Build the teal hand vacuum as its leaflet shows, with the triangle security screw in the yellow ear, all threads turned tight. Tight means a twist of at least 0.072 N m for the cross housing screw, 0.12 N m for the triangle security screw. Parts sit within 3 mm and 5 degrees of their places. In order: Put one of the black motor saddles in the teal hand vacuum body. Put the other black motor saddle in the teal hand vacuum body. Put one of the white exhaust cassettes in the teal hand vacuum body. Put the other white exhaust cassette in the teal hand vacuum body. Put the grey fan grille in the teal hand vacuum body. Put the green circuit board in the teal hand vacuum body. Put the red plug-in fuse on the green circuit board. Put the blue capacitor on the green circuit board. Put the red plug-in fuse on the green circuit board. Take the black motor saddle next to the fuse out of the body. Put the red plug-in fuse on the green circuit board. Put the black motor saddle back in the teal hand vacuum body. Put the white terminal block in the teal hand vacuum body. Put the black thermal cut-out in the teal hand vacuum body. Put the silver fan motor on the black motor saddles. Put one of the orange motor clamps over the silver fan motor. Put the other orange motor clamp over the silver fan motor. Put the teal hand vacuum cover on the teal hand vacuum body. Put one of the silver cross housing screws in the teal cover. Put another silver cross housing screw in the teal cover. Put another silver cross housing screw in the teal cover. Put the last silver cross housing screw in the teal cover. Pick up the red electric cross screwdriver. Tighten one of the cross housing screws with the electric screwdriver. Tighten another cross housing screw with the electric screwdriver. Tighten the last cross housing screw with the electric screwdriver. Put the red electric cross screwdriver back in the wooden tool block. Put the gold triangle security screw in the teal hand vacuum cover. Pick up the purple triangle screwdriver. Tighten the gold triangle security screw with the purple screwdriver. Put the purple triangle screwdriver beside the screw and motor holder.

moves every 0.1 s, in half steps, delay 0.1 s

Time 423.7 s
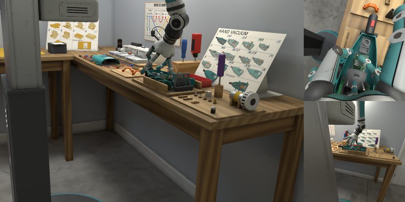C516 R505564617463585538590543492084t500482647i612463629m511515646r433592631l390464630e487418579

R493498507r497501498
R494496506r499503498
R495494504
R497490501r501503499
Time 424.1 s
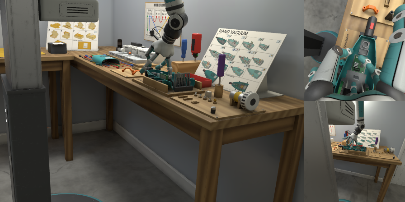C516 R504563618463585538590543492086t500482647i612463629m511515646r430594630l390464630e486418580

R498490499
R498490499
hold
hold
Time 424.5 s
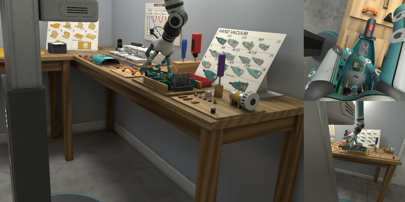C516 R504562619463585538590543492087t500482647i612463629m511515646r431595629l390464630e485416580

hold
R499482497499496497500
R500466493499490494500
R502460485496480491500
